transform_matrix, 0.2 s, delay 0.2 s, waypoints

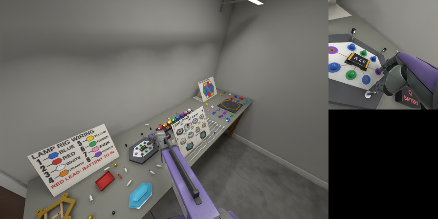R 670 126 913, 3 1 -100, 94 34 3, 30, tips 15 26 122, 23 73 123, 6 69 123, -9 32 78, -18 32 70. Base. Camera 40 152 1704, 80 -17 -57, -21 -98 0
matrix: -0.343 0.939 0.026 0.670 0.939 0.343 0.014 0.126 0.005 0.029 -1.000 0.913; gripper: 0.030; thumb: 0.015 0.026 0.122; index: 0.023 0.073 0.123; middle: 0.006 0.069 0.123; ring: -0.009 0.032 0.078; little: -0.018 0.032 0.070
base: 0.000 0.000 0.000

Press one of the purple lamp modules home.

matrix: -0.341 0.940 0.005 0.668 0.940 0.341 0.005 0.122 0.003 0.006 -1.000 0.903; gripper: 0.015; index: 0.023 0.062 0.122; ring: -0.009 0.031 0.078
base: 0.000 0.001 0.000
